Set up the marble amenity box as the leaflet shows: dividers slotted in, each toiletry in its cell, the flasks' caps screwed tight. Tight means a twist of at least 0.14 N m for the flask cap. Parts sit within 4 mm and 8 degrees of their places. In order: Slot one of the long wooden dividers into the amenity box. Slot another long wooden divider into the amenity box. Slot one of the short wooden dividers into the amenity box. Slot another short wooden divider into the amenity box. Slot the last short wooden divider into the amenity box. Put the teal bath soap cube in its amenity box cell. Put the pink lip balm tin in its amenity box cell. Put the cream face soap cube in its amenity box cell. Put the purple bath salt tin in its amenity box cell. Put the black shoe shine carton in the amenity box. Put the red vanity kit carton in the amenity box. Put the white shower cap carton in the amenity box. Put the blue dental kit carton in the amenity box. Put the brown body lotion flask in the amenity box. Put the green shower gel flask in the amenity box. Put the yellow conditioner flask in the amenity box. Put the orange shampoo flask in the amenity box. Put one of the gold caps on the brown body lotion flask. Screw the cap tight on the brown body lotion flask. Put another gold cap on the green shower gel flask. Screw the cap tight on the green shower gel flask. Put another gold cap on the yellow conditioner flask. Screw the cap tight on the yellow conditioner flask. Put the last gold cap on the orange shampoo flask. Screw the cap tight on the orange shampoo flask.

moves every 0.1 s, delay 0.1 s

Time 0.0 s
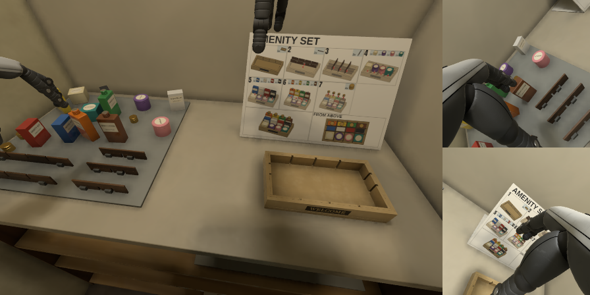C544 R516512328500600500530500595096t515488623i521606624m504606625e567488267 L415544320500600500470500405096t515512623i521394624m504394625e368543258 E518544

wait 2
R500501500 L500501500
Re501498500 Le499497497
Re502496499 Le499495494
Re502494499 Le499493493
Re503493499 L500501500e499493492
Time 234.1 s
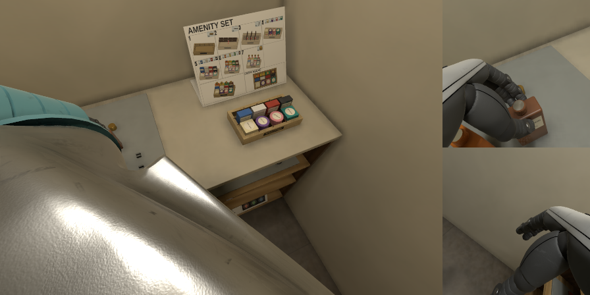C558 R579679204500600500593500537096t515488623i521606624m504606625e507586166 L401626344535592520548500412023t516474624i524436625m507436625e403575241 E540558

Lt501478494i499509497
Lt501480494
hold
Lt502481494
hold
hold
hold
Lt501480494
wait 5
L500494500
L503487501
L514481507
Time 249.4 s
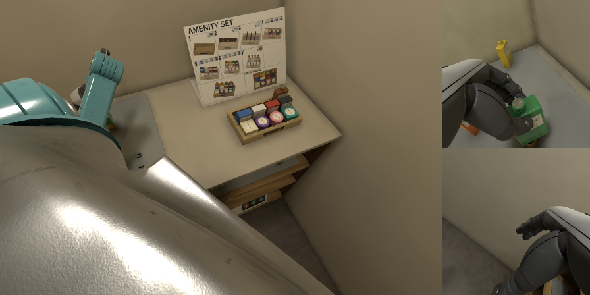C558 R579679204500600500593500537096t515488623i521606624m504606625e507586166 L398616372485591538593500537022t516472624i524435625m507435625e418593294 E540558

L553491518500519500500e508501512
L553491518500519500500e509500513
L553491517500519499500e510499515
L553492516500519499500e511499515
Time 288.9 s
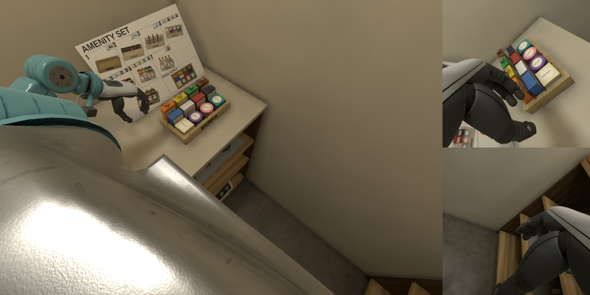C558 R579679204500600500593500537096t515488623i521606624m504606625e510586162 L435606351500600499436499423037t515479625i524428625m506427626e392570269 E540558

hold
hold
hold
hold
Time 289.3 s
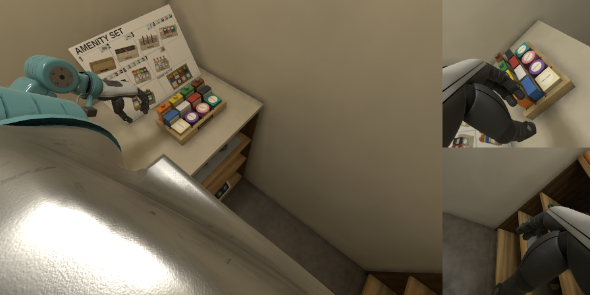C558 R579679204500600500593500537096t515488623i521606624m504606625e510586162 L435606351500600500436500423037t515479625i524428625m506427626e391570269 E540558

L494498496t500503500i500497501m500497500
L487497491
L474497483500498500500t500502500i500498500e508507475
L463499476500495500500e514511465
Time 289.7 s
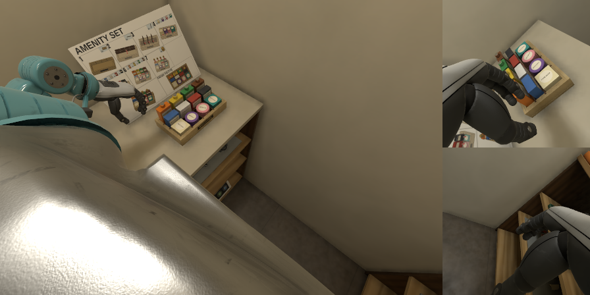C558 R579679204500600500593500537096t515488623i521606624m504606625e510586162 L431605348500600500436500423041t515481625i524425626m506425626e392571263 E540558

L456501471500490500500e521515459
L453502469500486500500e521509459
L455502470499482500500e518503461
L457501472499480501500
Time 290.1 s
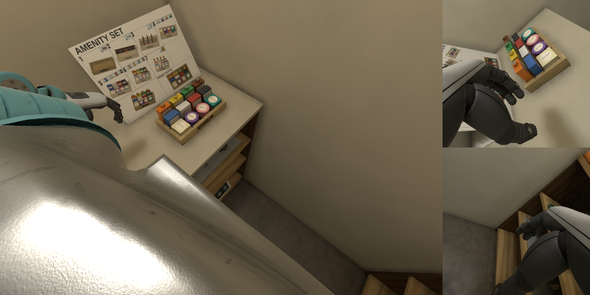C558 R579679204500600500593500537096t515488623i521606624m504606625e510586162 L413605336501600500449501414042t515482625i524425625m506424626e401575246 E540558

L459501473500480501500
L460501473500480500500
L460501474500480500500e519504480
L460502474500480501500e521510486
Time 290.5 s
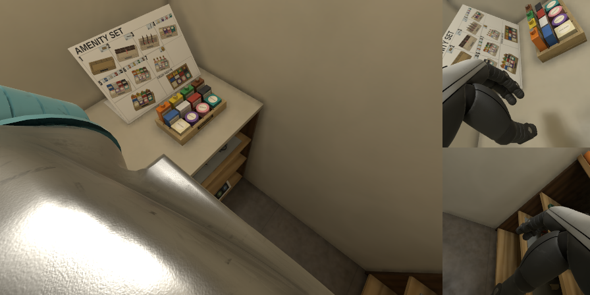C558 R579678204500600500593500537096t515488623i521606624m504606625e510586162 L396606325501600500476500403042t515482625i524425625m506424626e408574235 E540558

L461502472499480501500e520509488
L462502470499479500500e520512493
L463501469500479500500e523520501
L465502468500480500500e523525509
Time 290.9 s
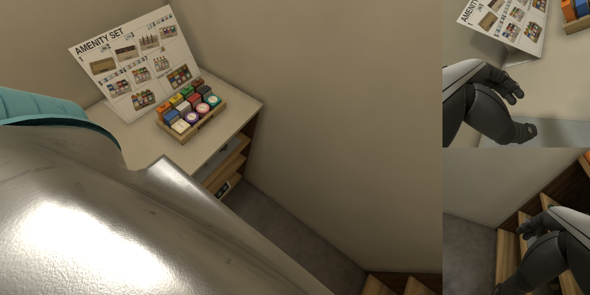C558 R579679204500600500593500537096t515488623i521606624m504606625e510586163 L379606313501600500505500400042t515482625i524425625m506424626e417580232 E540558

L466501467499480501500e520524514
L467501465499480501500e517522517
L468502464499480501500e513520519
L470502463500480500500e510518522
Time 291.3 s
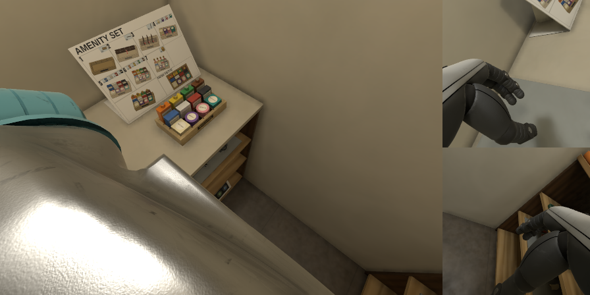C558 R579679204500600500593500537096t515488623i521606624m504606625e510586162 L365607298500600500534500406042t515482625i524425625m506424626e424589239 E540558

L472501462500480500500e506515522
L473501461499479501500e503508513
L475501460499479501500e501503505
L476501458499480501500e499500501
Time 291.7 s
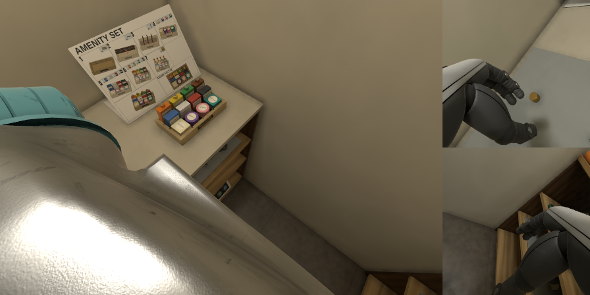C558 R579679204500600500593500537096t515488623i521606624m504606625e510586162 L354608282500600501560500420042t515482625i524425625m506424626e426593244 E540558

L478501457499480500500e498499501
L479500457499480500500e498497497
L480500457499480501500e498496494
L480501456499479501500
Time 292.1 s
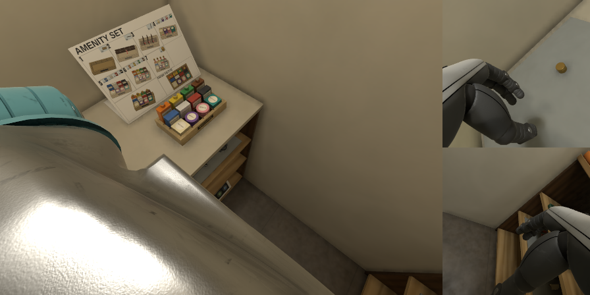C558 R579679204500600500593500537096t515488623i521606624m504606625e510586162 L345608264501600500580500440042t515482625i524425625m506424626e425592243 E540558

L480501456500479500500
L480501455500480500500
L479501453499481501500
L478501450499483501500
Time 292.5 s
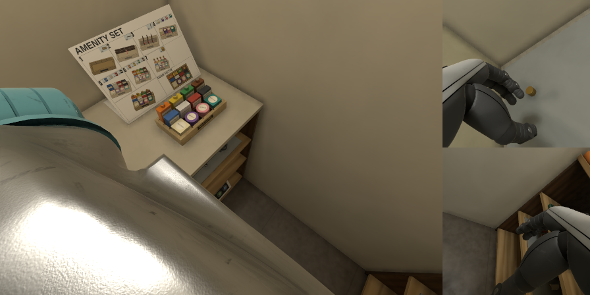C558 R579679204500600500593500537096t515488623i521606624m504606625e510586162 L337609245501600501594500466042t515482625i524425625m506424626e422589239 E540558

L478501450499487501500
L480501454499492500500e487479482
L485501466e489481485
L490500478
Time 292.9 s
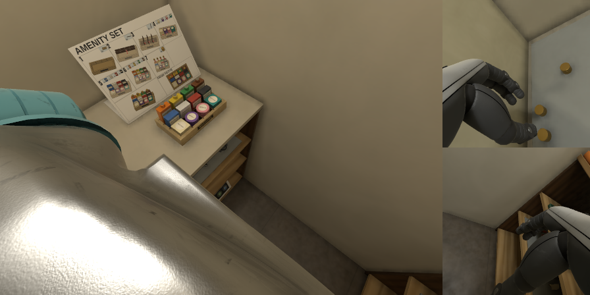C558 R579679204500600500593500537096t515488623i521606624m504606625e510586162 L328609225501600500598499482042t515482625i524425625m506424626e417581233 E540558

L495500490500500501500
hold
hold
hold
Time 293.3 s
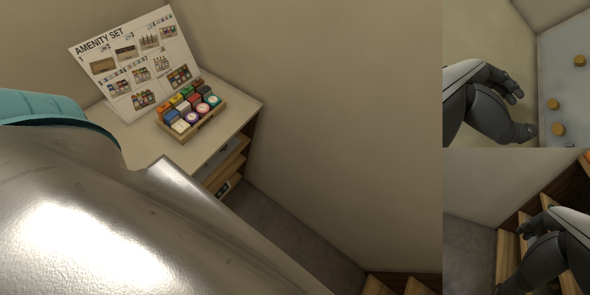C558 R579679204500600500593500537096t515488623i521606624m504606625e510586162 L327609221500600500598500482042t515482625i524425625m506424626e416579232 E540558

R500502500 L500502500e502500496
R500508500e499507503 L500507500e505500488
R500516500e498515505 L500514500e508502483
R499523500e498520506 L500521500e508506484
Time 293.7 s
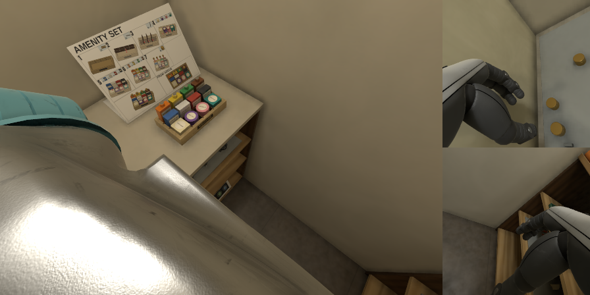C558 R579679203500600500593500537096t515488623i521606624m504606625e509586163 L326609221500600500598500482042t515482625i524425625m506424626e418576227 E540558

R499528499e500523507 L500527500e507509487
R500526500e501522506 L500526500500500500500e506510490
R501523500e501521504 L500524500e504510493
R500521500e500519503 L500521500e503511495
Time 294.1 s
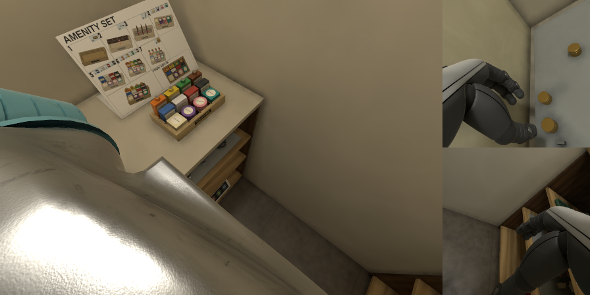C558 R577680201500600500593500537096t515488623i521606624m504606625e508586163 L325610219500600500598500482042t515482625i524425625m506424626e418571221 E540558

R500521500e500519503 L500521500e503511496
R500520500e500519503 L500520500e503510496
R500520500e500519503 L501521500e502508496
R500515500e499516502 L500516500e502506495
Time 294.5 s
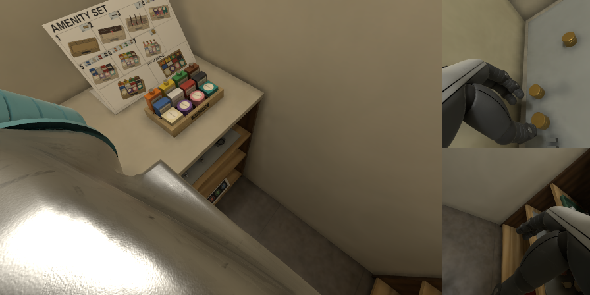C558 R575680199500600500593500537096t515488623i521606624m504606625e506584163 L323610217500600500598500482042t515482625i524425625m506424626e417566217 E540558

R501508501e498510501 L500510500e501500495
Le501495495
R500500500
hold
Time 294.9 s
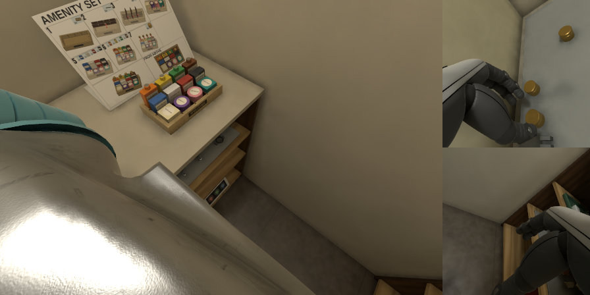C558 R574678198500600500593500537096t515488623i521606624m504606625e505583162 L322609216500600500598500482042t515482625i524425625m506424626e417561215 E540558

hold
hold
L500505500t500494500i500505500m500505500e500505503
L500510499m500506500e500510506
L500515500t500494500i500505500m500506500e500514509
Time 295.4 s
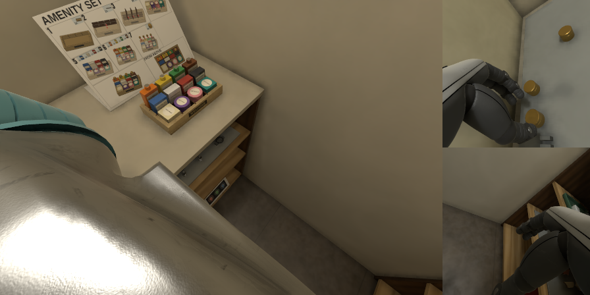C558 R574678198500600500593500537096t515488623i521606624m504606625e505583162 L322610216500600500598500482036t515479625i524428625m506427626e417563216 E540558

L500517499t500495500i500505500m500506500e500514510
L500515500t500495500i500505500m500506500e500512509
L500511500t500495500i500505500m500506500e500509507
L500506500t500495500i500505500m500506500
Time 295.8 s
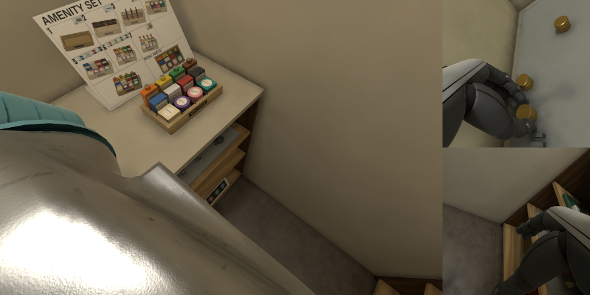C558 R575678198500600500593500537096t515488623i521606624m504606625e505583162 L322616216500600500598500482023t515472625i524434625m506435626e416568220 E540558

Lt499500500i500505500m500501500
L501502500t500495498i500502499m500503498
L501502500t501488496i499504498m500506497
Lt502481494i498507497m500509496
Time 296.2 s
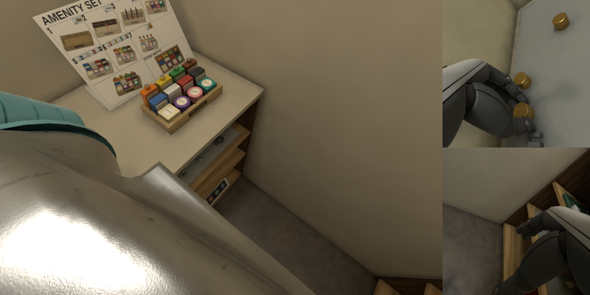C558 R575678198500600500593500537096t515488623i521606624m504606625e505583162 L322617216500600500598500482020t515471624i524436625m506436626e416569220 E540558

hold
Li499508498
hold
hold
Lt502483495
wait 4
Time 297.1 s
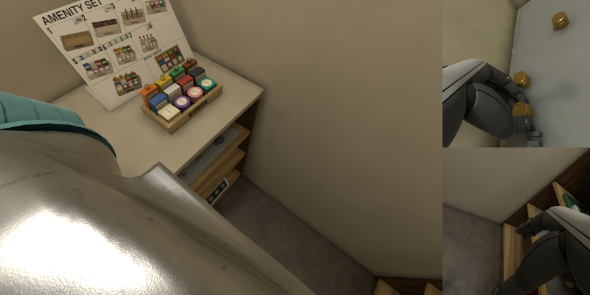C558 R574678198500600500593500537096t515488623i521606624m504606625e505583162 L322617216500600500598500482018t516470624i524437625m506437625e416569220 E540558

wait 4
R500501500
R500505500e500504502 L500500500e501504500
R500510500e500509503 Le501506500
R500514500e500513503 Le500508500
R500516499e500515502 Le500509500
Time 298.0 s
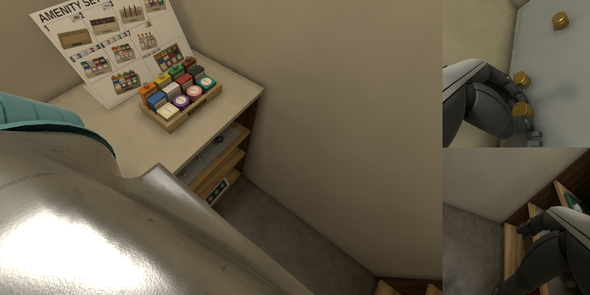C558 R574679197500600500593500537096t515488623i521606624m504606625e504583162 L322614215500600500598500482018t516469624i524437625m506437625e415567219 E540558

R500518500e501516502 Le500510500
R499517500e501515503 Le500509501
R500515501e501513503 Le500507501
R500511500e501510502 Le500505501
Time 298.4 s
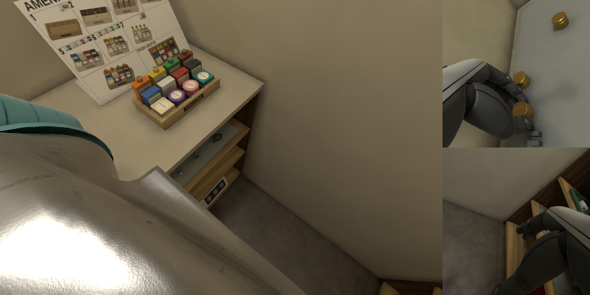C558 R572678195500600500593500537096t515488623i521606624m504606625e502582161 L320606213500600500598500482018t516469624i524437625m506437625e413563217 E540558

R500507500e501506502
R500502500
hold
hold
